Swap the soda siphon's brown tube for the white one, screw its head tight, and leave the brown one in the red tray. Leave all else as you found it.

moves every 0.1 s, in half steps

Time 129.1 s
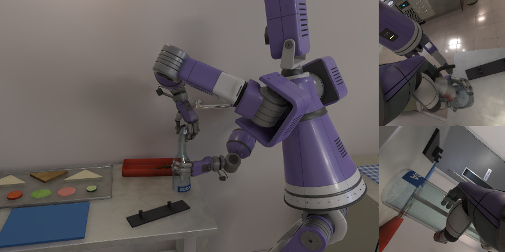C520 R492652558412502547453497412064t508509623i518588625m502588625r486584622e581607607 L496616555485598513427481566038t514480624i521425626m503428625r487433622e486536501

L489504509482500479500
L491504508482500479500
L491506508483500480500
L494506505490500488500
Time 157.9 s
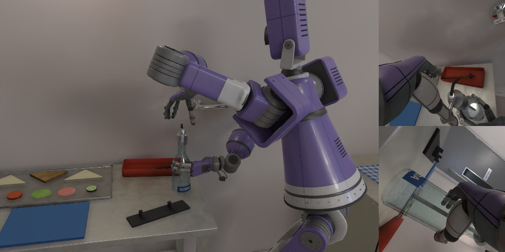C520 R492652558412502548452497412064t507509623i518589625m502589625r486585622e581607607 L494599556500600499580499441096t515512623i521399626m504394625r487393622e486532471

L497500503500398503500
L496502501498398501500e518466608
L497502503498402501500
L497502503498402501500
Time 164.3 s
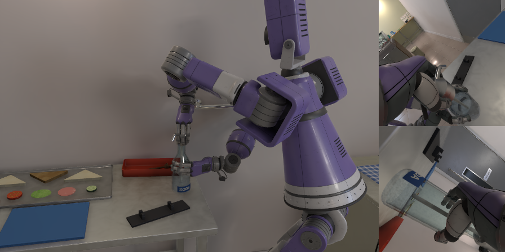C520 R492652558412502548452497412064t507510623i518589625m502589625r486585622e581607607 L494620556500600500515500599039t516479624i521425625m504425626r488432622e492538517

L496500501499568498500t501468490i499518496m501513496e507476496
L496500501500568500500t500471491i499516496m501512496
L497500500500568500500t500474492i500515497m501511497
L494500500500568500500t500476493i500514497m501510497
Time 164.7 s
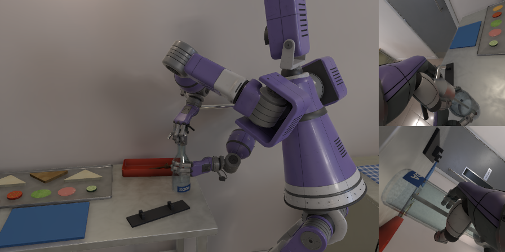C520 R492652558412502548452497412064t507510623i518589625m502589625r486585622e580607607 L494620556500600500561500580039t517480624i520425625m504426625r488432622e493534516

L494500500500568500500t499476494i500513498
L494500500500568500500t497476494
L496500501499570498500t494472492i501515497
L495502504499570498500t491470491i502516497
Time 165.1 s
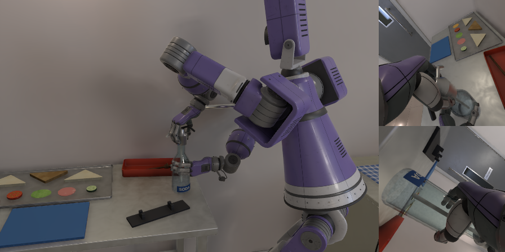C520 R492652558413502549451497413064t507510623i518589625m502589625r486585622e580607607 L494620555500600501590499543038t525481624i518425625m504429625r488432622e491531510

L495502504497572500500t487468490i502517496e481500453
L495502504497570500500t485466489i503519496
L497500505497558500500t483466488m501507498
L498500507497544500500t481466488i505520496e489506468
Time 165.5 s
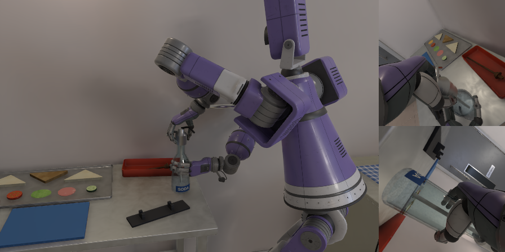C520 R491652558415502552448496415063t507511623i518589625m502588626r485584622e580608606 L494620555501600501600499505037t528480624i516426625m504430625r488432622e488531501

L498502504500488500500t479466488e501500507
hold
hold
Lt482465487i502519496
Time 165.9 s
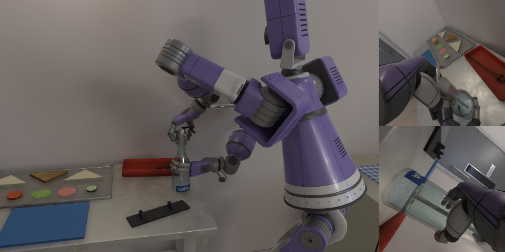C520 R492652559415502552448496415063t507511623i518589625m502588626r485584622e580608606 L494620555500600503599499514038t524480624i519426625m504429625r488432622e488531502

hold
L494502502496502501500t494480496i501511499m501504499
L496502501496488501500t499498500i500501500m500501500
L496502501496476501500t500501500i500499500m500499500r500499500
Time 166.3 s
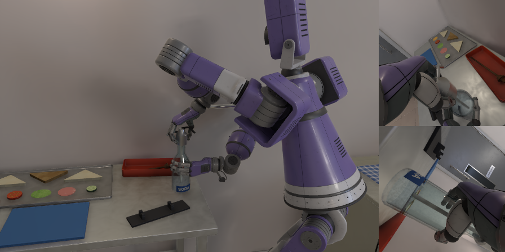C520 R492652559414502552448496414063t507510623i518589625m502588626r485584622e580608606 L494620555500600503599499517039t524481624i519426625m504429625r488432622e489532504

L496502501497468500500t500501500i500498500m500498500r500498500
L496502501497464500500t500501500i500497500m500497500r500497500
L496502501499462498500t501501500i500497500m500497500r500496500
R509532495 L497502500500462500500t498507499i501492500m500492500r500488500
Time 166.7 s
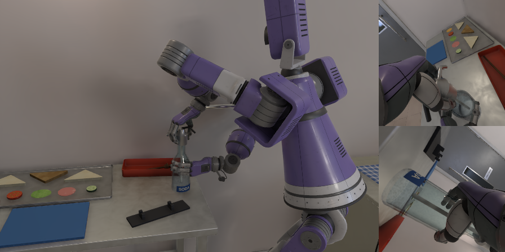C520 R491652558413502549451497413063t507510623i518589625m502588626r485584622e581607607 L494620555500600502591500542045t524485625i519423625m504426625r488429622e490533508

L497502500498462501500t494512499i501487500m500487500r500486500
L498498501498468501500t493515500i501483500m500483500r500481500
L497492503500482500500t494516500i501482500m500482500r500482500
L497482500t497515500i501484499m500482500r500484499e506482498
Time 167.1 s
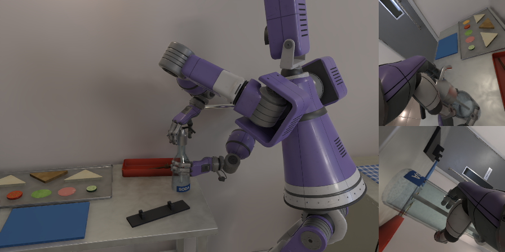C520 R491652558412502548452497412063t507510623i518588625m502588626r485584622e580607607 L494619556499600501579500561079t517500624i520404626m504408626r487408622e490535511

L497468500t498512499m500486500r500488500e508474491
L498456501r500491500
L497444503r500494500
L496442501
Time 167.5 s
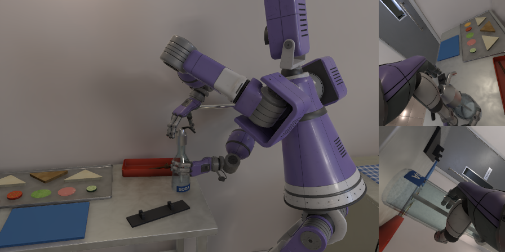C520 R491652558412502548452497412063t507510623i518588625m502588626r485584622e580607607 L494610556499600501579500561096t515511623i521395624m504394626r487395622e492529509

L494448502
L497460503r500499500
L497472503
L496486501
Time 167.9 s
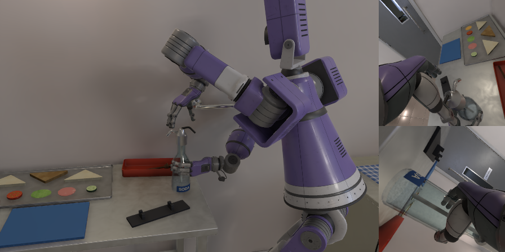C520 R491652558412502548452497412063t507510623i518588625m502588626r485584622e580607607 L494601556499600501579500561096t515512623i521395624m504394626r487393622e493525506

L496494501
hold
hold
hold
R510530497t506527497i501485500m502492499r501496500 L497500497
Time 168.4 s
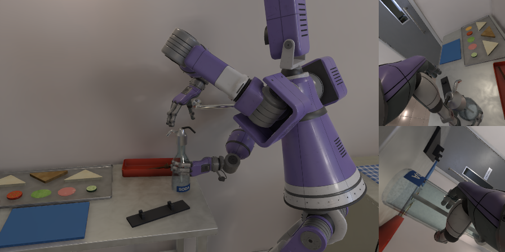C520 R491652558412502548452497412063t507510623i518588625m502588626r485584622e580607607 L494600556499600501579500561096t515512623i521395624m504394626r487393622e493524506

R510526497t501502500i500498500m500499500r500499500 L498498491
Rt500499500i500501500m500501500r500501500 L499496483
Rt501499500i501501500m500501500r501502500 L498494476
Rt502499500i501501501m500502500r501502500 L498490470500498500500
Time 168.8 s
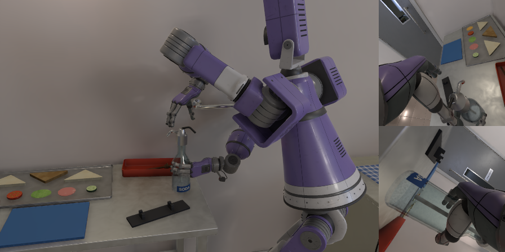C520 R492654558412503548452498412068t504507622i517591624m501590626r484587622e581607607 L493599553499600501579500561096t515512623i521395624m504394626r487393622e493524502

Rt503499500i501501501m500503500r502502500 L500488466
R506512498t506491501i502506501m501508500r502507500 L502490465500498497500
R506510498t509484501i503508501m502512500r504512499 L502490465502496499500
R509504495t508482500i504514498m502513500r502519498 L502490465
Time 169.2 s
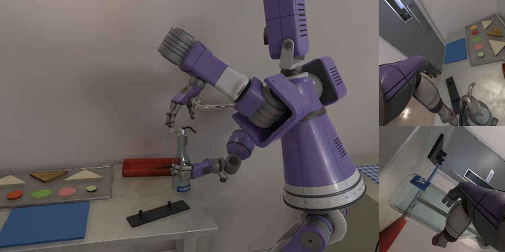C520 R493655558412504547453499412084t510499624i519599625m502598626r485595622e581608607 L494596545499600502578499562096t515512623i521395624m504394626r487393622e491522495

R516494491i504511497r503512499 L502490465e501488467
R528488484i504508496m501504499r501507500 L500488463499498498500
R540480476t501500500i501500500 L500488463
R552476472i499499500 L501492467
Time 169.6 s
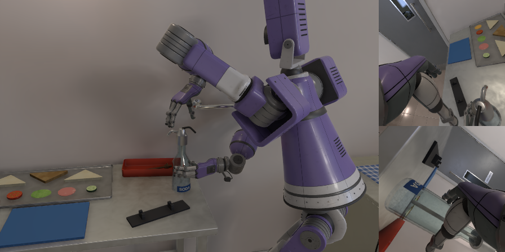C520 R498652555412504547453500412096t515487623i523607624m503606625r488608621e583608608 L494593538499600502577499564096t515512623i521395624m504394626r487393622e491520487

R559472468i498499500r500499500e516504510 L501494473500498500500
R564470467i499500500e516506507 L500496482
R561470467e515510503 L500498487
R554472470e516510500
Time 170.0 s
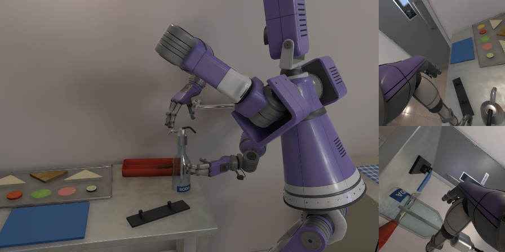C520 R511646548412504547453500412096t515488623i521604625m503606625r488607622e587609610 L494592533499600503577499564096t515512623i521395624m504394626r487393622e491520482

R546476474e513510497
R534484482e510508497
R521490488 L500502500
R510496494
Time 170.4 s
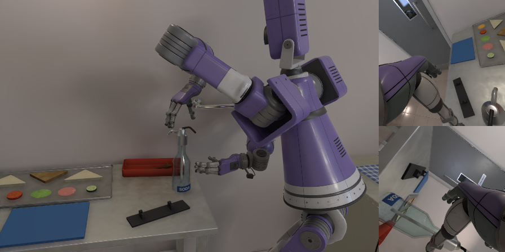C520 R518642544412504547453500412096t515488623i521605624m503606625r488607622e589610610 L494592533499600503577499564096t515512623i521395624m504394626r487393622e491520482

hold
hold
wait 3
R499502498 L503500500
hold
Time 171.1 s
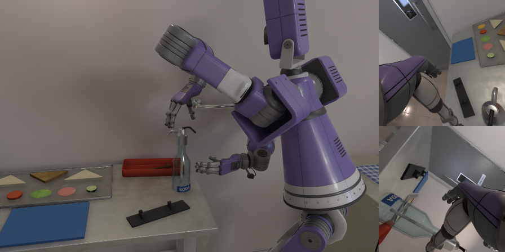C520 R519642543412504547453500412096t515488623i521605624m503606625r488607622e589611609 L494592533499600503577499564096t515512623i521395624m504394626r487393622e491520482

L502500499
hold
hold
hold
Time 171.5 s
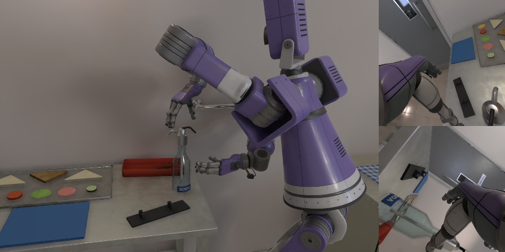C520 R519642543412504547453500412096t515488623i521605624m503606625r488607622e589611609 L494592533499600503577499564096t515512623i521395624m504394626r487393622e491520482

hold
hold
hold
hold
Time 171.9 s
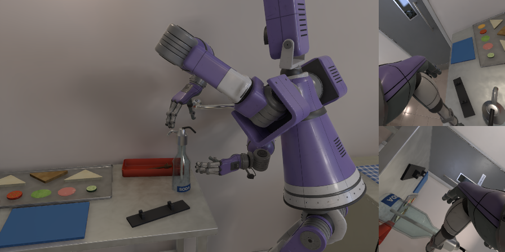C520 R519642543412504547453500412096t515488623i521605624m503606625r488607622e589611609 L494592533499600503577499564096t515512623i521395624m504394626r487393622e491520482

hold
hold
hold
hold
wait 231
done
